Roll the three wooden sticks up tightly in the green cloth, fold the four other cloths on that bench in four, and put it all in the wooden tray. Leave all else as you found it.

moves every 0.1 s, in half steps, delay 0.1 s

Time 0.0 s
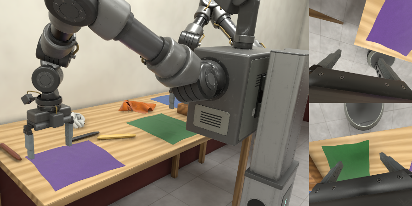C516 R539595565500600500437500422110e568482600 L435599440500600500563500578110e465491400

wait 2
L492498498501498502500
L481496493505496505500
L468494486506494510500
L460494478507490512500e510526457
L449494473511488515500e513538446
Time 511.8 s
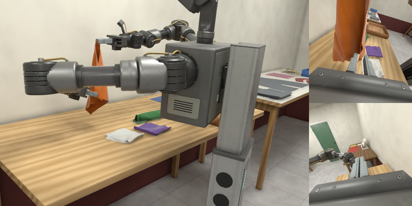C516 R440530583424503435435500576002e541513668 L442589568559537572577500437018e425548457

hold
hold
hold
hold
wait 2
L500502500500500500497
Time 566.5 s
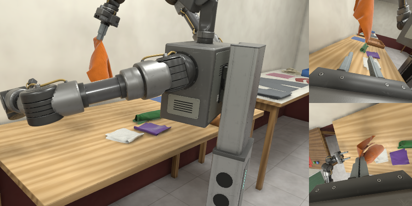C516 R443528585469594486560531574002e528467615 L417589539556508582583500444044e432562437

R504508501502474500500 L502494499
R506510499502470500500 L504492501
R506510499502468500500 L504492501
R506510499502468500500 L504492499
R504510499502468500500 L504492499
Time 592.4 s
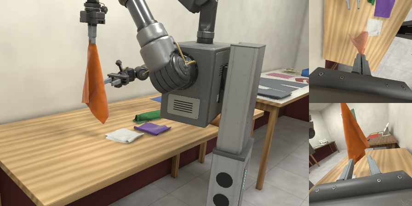C516 R449583605461505408408500539040e540551671 L439531563500600500576500435002e474465505

R477502466498496500500e464504481 L505500497500526500500
R482504463498496500500 L507500498500524500500
R487504462498496500500 L507498498500522500500
R490502467500496502500 L505498497500520500500
R492502473500496502500 L503500497500518500500
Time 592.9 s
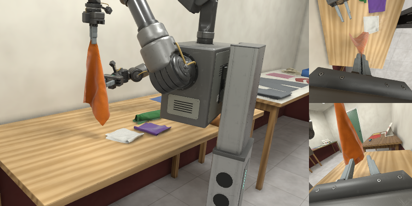C516 R444584597465504406406500535037e532552667 L441531562500600500560500420002e475464503

R493504478 L503500497500514500500
R494502484 L502500499500508500500
R496500491 L502500500500506500500
hold
hold
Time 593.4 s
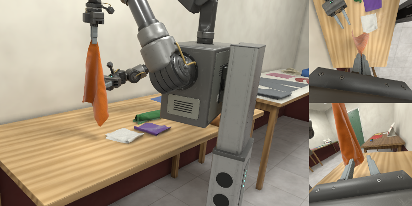C516 R442584592467504406406500534037e528553665 L441531562500600500551500414002e475464502

hold
hold
L498500500500502500500
R500500498500498500500 L498500500500504500500
R502500499 L498498500500510500500
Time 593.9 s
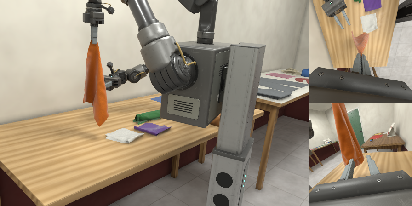C516 R442584592467504406406500534037e528553664 L441531562500600500550500413002e475464503

R502502499 L498498501500514500500
R504502499500498500500 L497500503500518500500
R505502497 L497500503500520500500
R503500497500498500500 L495500503500522500500
R503500497500498500500 L493498502500522500500e495502503
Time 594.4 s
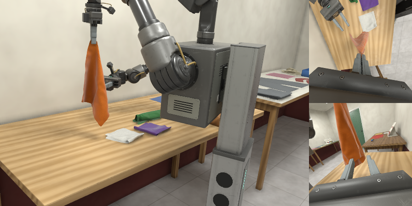C516 R443585591468504405405500532037e528553664 L440531562500600500537500407002e476463504

R503500497500498500500 L495500503502522500500
R503502497500498500500 L495500503500522500500
R503502497500498500500 L496500501500522500500
R504500499500498500500 L495498503500522500500
R504500499500498500500 L495500503500522500500
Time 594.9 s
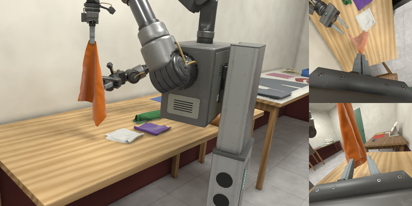C516 R443585591470504405405500530037e528553664 L439531563500600500521500402002e476464504

R503500497500496500500 L495500503500522500500
R503502497 L495500503500522500500e499506506
R503502497 L495500503500522500500
R504502499500498500500 L495500503500522500500
R504500499 L495498503500522500500
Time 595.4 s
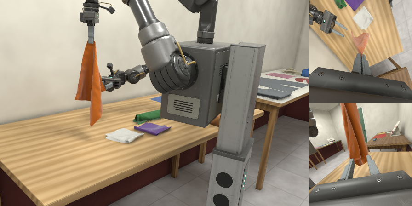C516 R444585590472504404404500528037e527553664 L438531564500600500499500400002e477464506

R505500497500498500500 L495498503500522500500
R503500497500498500500 L495500503500522500500
R503500497 L495500503500522500500
R503502497500498500500 L495500503500520500500e495506505
L495500503500520500500
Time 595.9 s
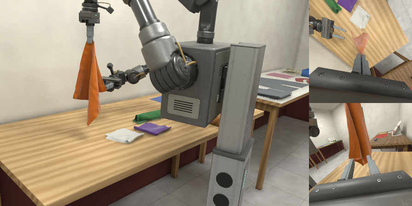C516 R445585590473504404404500527037e527553664 L437531565500600500482500402002e477464507

R504502499500496500500 L495500503500522500500
R504500499 L495500503500522500500
R505500497 L495500503500522500500
R503500497500498500500 L495500503500522500500
R503502497 L495500503502522500500
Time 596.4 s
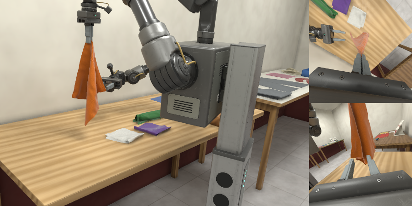C516 R446586589475504403403500525037e527554664 L435531566500600500464500407002e477465509

R503502497500498500500 L495500503502522500500
R503502497500498500500 L496500501500522500500
R503500497 L496498501500522500500
R505500497500498500500 L495498503500522500500e498506510
R505500497500496500500 L495500505500522500500
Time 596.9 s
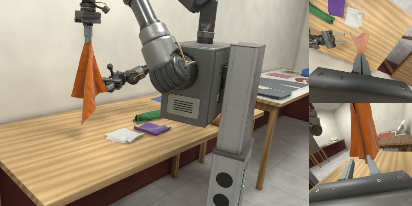C516 R447586588477504403403500523037e527554663 L434531566500600500446500416002e478465509

L495502505500522500500
R502502499 L495500503500522500500
R503502497500498500500 L496498501500522500500
R505502497 L496498501500522500500
R505500497500498500500 L495500503500522500500
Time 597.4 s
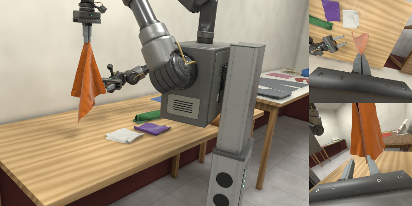C516 R448586588479504402402500521037e526554663 L433531567500600500431500428002e477466511

R502502499500498500500 L495500503500522500500
R502500499 L495500503500522500500
R503500497500498500500 L495498503500522500500
R505500497500496500500 L495500503500520500500
R505502497 L495500503500522500500
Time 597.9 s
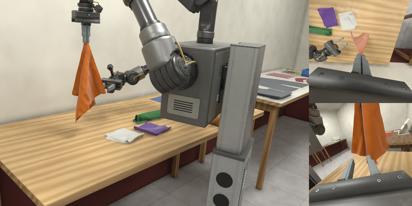C516 R448587587481503402402500519037e526554663 L431531568500600500418500443002e478466512

R502502499500498500500 L495500503500522500500
R502502499 L495500503500520500500
R503500497500498500500 L497500503500518500500
R503500497 L498500501500516500500
L498500501500512500500e496506507
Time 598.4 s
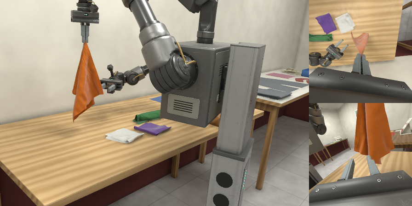C516 R449587587483503402402500517037e526554663 L430531569500600500409500458002e477468513

L498500500500508500500
R502500500
L500498500500502500500
L500498500
hold
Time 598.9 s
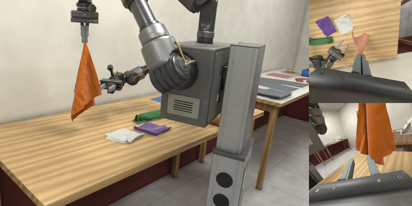C516 R450587587483503401401500517037e526554663 L430531569500600500407500464002e477468514

hold
hold
hold
hold
hold
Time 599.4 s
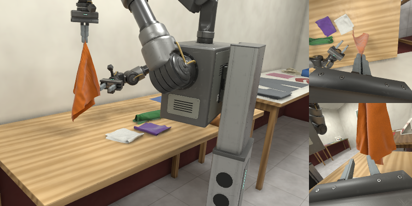C516 R450587587483503401401500517037e526554663 L430531569500600500407500464002e477468514

hold
hold
hold
hold
hold
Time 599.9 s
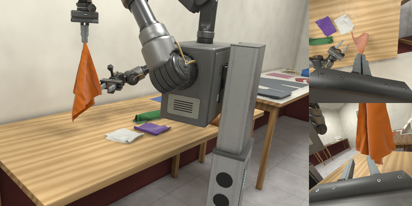C516 R450587587483503402401500517037e526554663 L430531569500600500407500464002e477468514

hold
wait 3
L500500500500498500500
R500500500500502500500 L500500500500496500500
R500500502500506500500 L500500500500490500500
R499500504500510500500 L500500498500484500500
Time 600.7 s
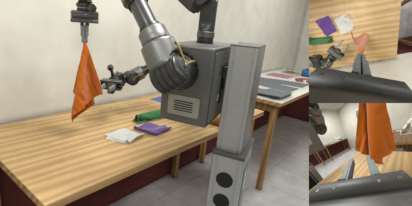C516 R450587587482503402402500518037e526554663 L430531569500600500407500462002e477468514

R501498506500512500500 L502500499500480502500
R501498506502512500500 L502498500500476502500
R499498506502512499500 L500498500500476500500
R499498506500514498500 L500500500500476500500
R499498506500514500500 L500502500500476500500
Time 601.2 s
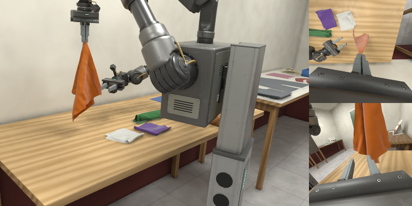C516 R449587588471504404404500529037e530552666 L430531569500600500417500444002e477469515

R499500506500514500500 L500500500500474500500
R499498506500514500500 L500498500500476500500
R501498506500514500500 L500500498500476500500
R500498508500514500500 L500500498500476500500
R499500506500514500500 L500500500500476500500
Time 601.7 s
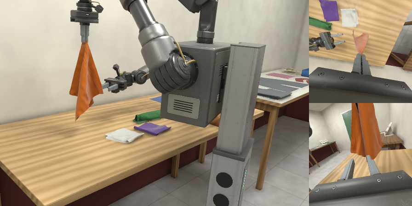C516 R449587590460504408408500540037e534552668 L430531569500600500430500429002e476470516

R499500506500514500500 L500500500500476500500
R499500506502514500500 L500500500500476500500e496510509
R499498506502514499500 L500500500500474500500
R499498506500514498500 L500500500500474500500
R501500506500514500500 L500500500500476500500
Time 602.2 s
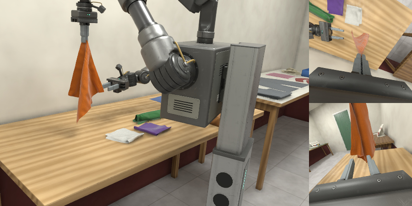C516 R449586592450505414414500551037e538551670 L430531569500600500447500415002e475472518

R501500506500514500500 L500500498500476500500
R499498506500514500500 L502500499500476500500
R499498506500514500500 L500498500500476500500
R499498506500512500500 L500498500500476500500e502500500
R501498506500512500500 L500500500500476500500
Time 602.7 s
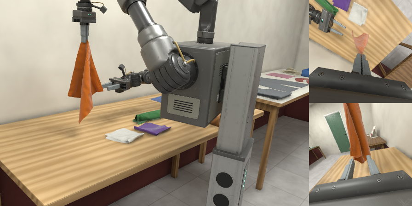C516 R448586593439505421421500561037e542552672 L430531569500600500466500406002e475473519

R501498506500514500500 L500500498500476500500
R499500506500514500500 L500500498500474500500e501496496
R499500506502514500500e505492503 L500500500500474500500
R499498506502514499500 L500498500500476500500
R499498506500514498500 L500500500500476500500
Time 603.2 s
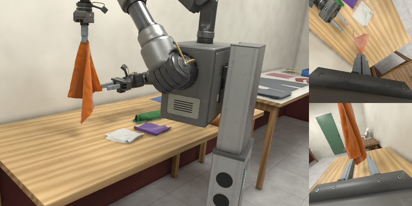C516 R448586595430506428428500570037e544552673 L430531569500600500488500401002e475472518

R499500506500514500500 L500500498500476500500e500498498
R501500506500514500500 L500500500500476500500
R499498506500514500500 L500498498500476500500
R499498506500512500500 L500500500500476500500
R499498506500512500500 L500500500500480500500e501496496
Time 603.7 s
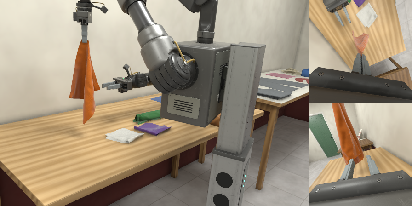C516 R448586597422506438438500578037e547552674 L430531569500600500511500401002e475473519

R499498504500510500500 L500500500500482500500
R500500502500508500500 L500498498500486500500
R500500502 L500500498500490500500
R500500502500502500500 L500500500
R500500500500502500500 L500500500500498500500
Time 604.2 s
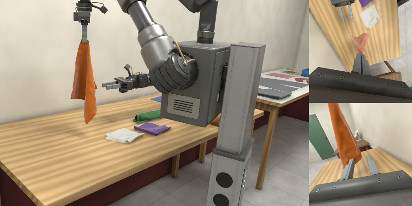C516 R448586597418506443443500582037e547553674 L430531569500600500522500402002e475472519

hold
hold
hold
R500500500
hold
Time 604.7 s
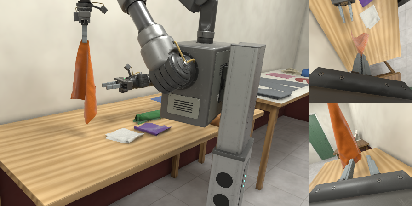C516 R448586597418506443443500582037e547553674 L430531569500600500522500402002e475472519

hold
hold
hold
hold
hold
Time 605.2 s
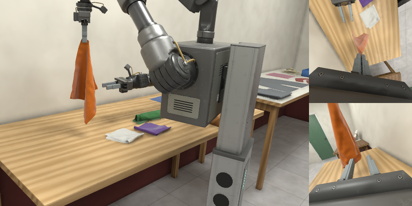C516 R448586597418506443443500582037e547553674 L430531569500600500522500402002e475472519

hold
hold
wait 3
R500498498502500499500
R501498494503502497500
R501494488504504493500
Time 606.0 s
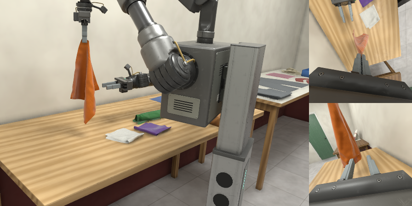C516 R448586597418507444443500582037e547553674 L430531569500600500522500402002e475472519

R500494482504506491500
R501490478507508489500 L500500500
R500492475509508488500
R496492474509508488500
R490496473507506489500
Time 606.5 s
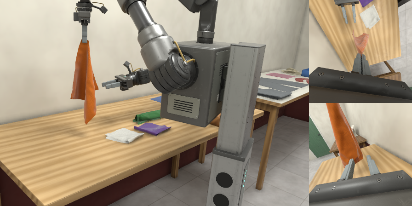C516 R448584592416518449448500586037e544548673 L430531569500600500522500402002e475473519

R483500477504504493500
R478504482
R477504486
R479504487
R482504489
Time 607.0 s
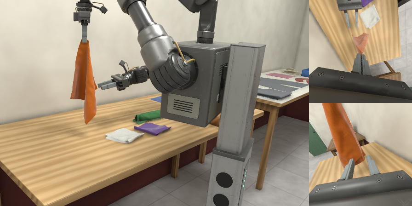C516 R443584587415522452450500587037e537545670 L430531569500600500522500402002e475473519

R486504490
R491502494
R495502497
hold
hold
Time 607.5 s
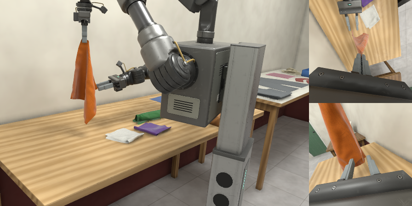C516 R440585586415522452450500587037e533546668 L430531569500600500522500402002e475473519

hold
R498500500
R496500499500500500497
R492502498
R490502500e491492496
R488502499
R488502499
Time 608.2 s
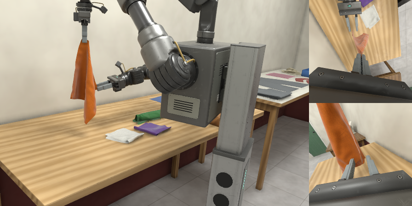C516 R439586586415522452450500587034e532546667 L430531569500600500522500402002e475473519

R490500500
R492502500
hold
R496500499
hold
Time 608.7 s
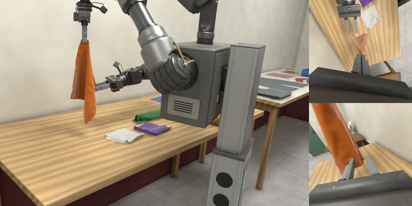C516 R436586586415522452450500587034e530546666 L430531569500600500522500402002e475473519

R498500500500500500490
R500500500
hold
hold
R500500500500500500492
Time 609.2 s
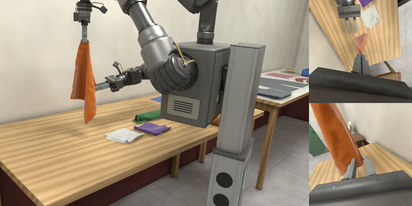C516 R436586586415522452450500587024e530546666 L430531569500600500522500402002e475473519

hold
hold
hold
R500500500500500500493
hold
hold
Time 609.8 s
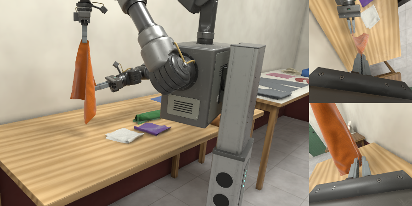C516 R436586586415522452450500587008e530546666 L430531569500600500522500402002e475473519

hold
R502498499500500500492
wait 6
R500500500
hold
hold
R502496500502500499500 L499500498500498500500
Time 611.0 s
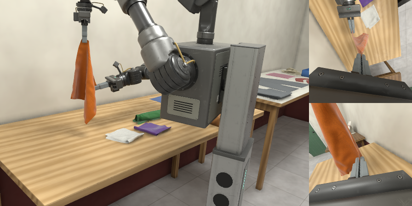C516 R436586586415522452450500587002e530546666 L430531569500600500522500402002e475473519

R506492499503498497500 L498502493500494500500
R513484497506494491500 L493504488500490500500e488492483
R521480497510492486500 L488506483500484500500
R526472496513490482500 L485508478502480500500
R530470497515488481500 L484510473502478499500
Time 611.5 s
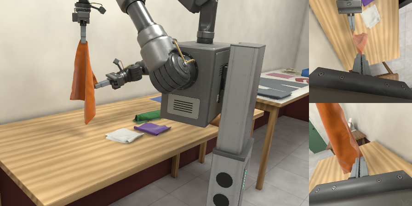C516 R439583585419530450447499585002e532535667 L428532567500600500530500405002e472472515

R529468499515488479500 L481510475500478498500
R529468499515488479500 L481512475500476498500
R529470499515488479500 L483512475500476498500
R527470498515488481500 L484512471500476498500e477496466
R524472496517488481500 L487514470500476498500e481492460
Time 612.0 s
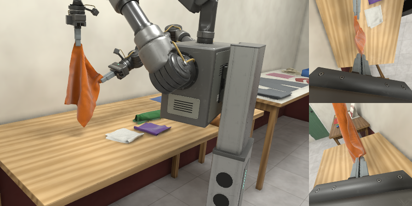C516 R446576585430548447439498579002e534518665 L424535561501600501547500412002e467473511

R521476497517488481500 L489516470502476499500
R519478496517490481500 L491518469502478499500
R519480498517490481500 L494520468502478499500
R515482497519488482500 L496522466502478499500
R515482499519488482500e493442461 L500524465503478497500
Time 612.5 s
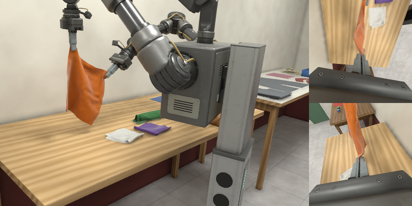C516 R451569585444566450432498573002e534502660 L421539553503600503564501423002e460473500

R513484497518488484500 L506524466503480497500e474506444
R513484497520488484500 L510526467503482497500e481502444
R513488499520488484500 L513526470503486497500e481504444
R511488498518488484500 L515526471503488497500
R509490498518488484500 L515526471503488497500
